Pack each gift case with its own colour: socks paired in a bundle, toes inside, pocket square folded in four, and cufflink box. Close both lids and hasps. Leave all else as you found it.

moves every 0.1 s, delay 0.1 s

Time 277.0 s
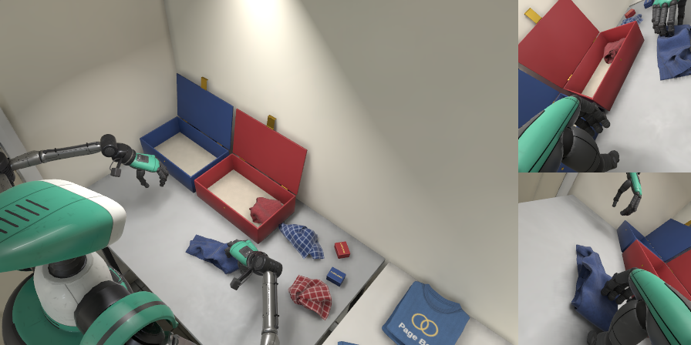C547 R478796425485597521441474576056t515511624i521582625m504582625r488582621l472585610e497747316 L402769490501600500402501478036t515479624i521428625m504428625r488428621l473425609e301713452

R500503500
hold
hold
R499502500t500500501
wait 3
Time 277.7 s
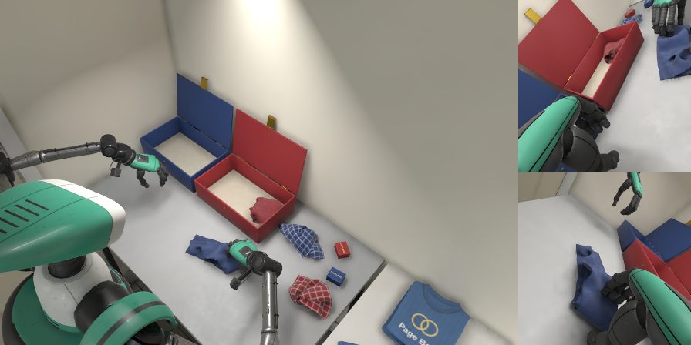C547 R478796425485597520441475576056t515511625i521582625m504582625r488582621l472585610e497747316 L402769490501600500402501478036t515479624i521428625m504428625r488428621l473425609e301713452

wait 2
Rt500504500i500495500m500495500r500495500l500496500
hold
Ri500495500m500495500r500495500
Rt500504500i500495500m500495500r500495500l500497500
Rt500504500i500495500m500495500r500495500l500497500 L500500500
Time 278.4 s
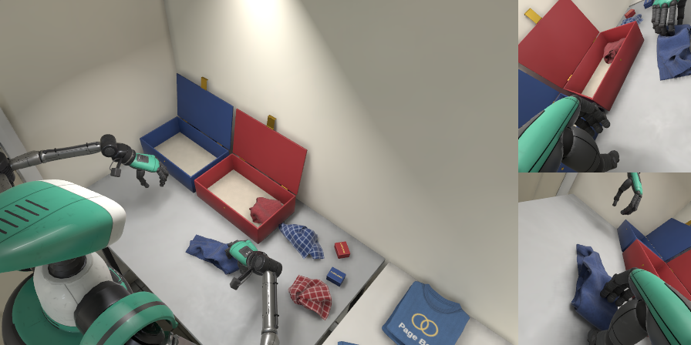C547 R478796425485597520441475576050t515513625i521578625m504578625r488578621l472581610e497747316 L402769490501600500402501478036t515479624i521428625m504428625r488428621l473425609e301713452

Rt500504500i500495500m500495500r500495500l500497500
R500501500t500505500i500495500m500495500r500495500l500497500
Rt500505500i500495500m500495500r500495500l500497500
Rt500505500i500494500m500495500r500495500l500496500
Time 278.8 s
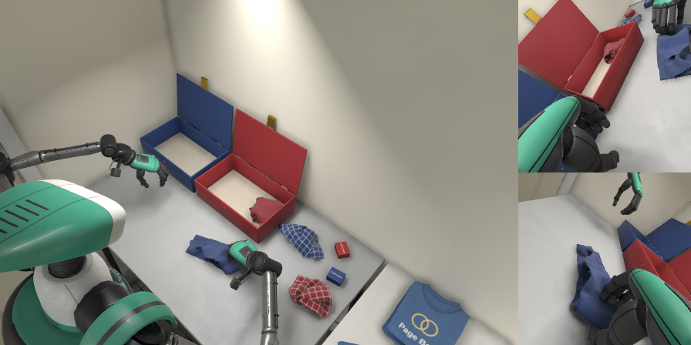C547 R478796425485597520441475576040t515516625i521572626m504571625r488571622l472577610e497747316 L402769490501600500402501478036t515479624i521428625m504428625r488428621l473425609e301713452

R500501500t500506500i500494500m500495500r500495500l500496500
Rt500506500i500494500m500495500r500495500l500496500
R499502501t500506500i500494500m500495500r500495500l500496500
Rt500506500i500494500m500495500r500495500l500495500
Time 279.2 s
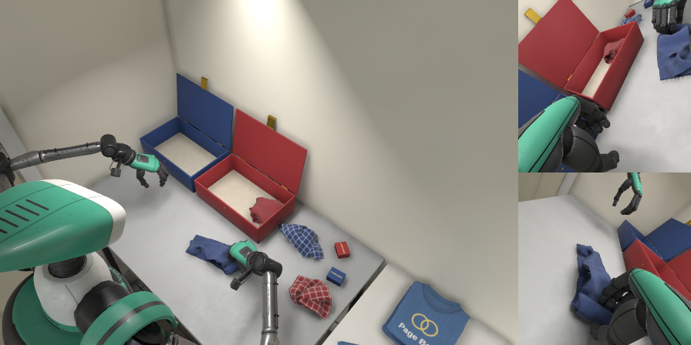C547 R478797425485597521441474576026t515523625i521565626m504565625r488565622l472572610e497748316 L402769490501600500402501478036t515479624i521428625m504428625r488428621l473425609e301713452

R499502500t500506500i500494500m500495500r500495500l500495500
R500502500t500506500i500493500m500495500r500495500l500494500
R500502500t500506500i500493500m500494500r500495500l500494500
Rt500506499i500492499m500494499r500495500l500494500
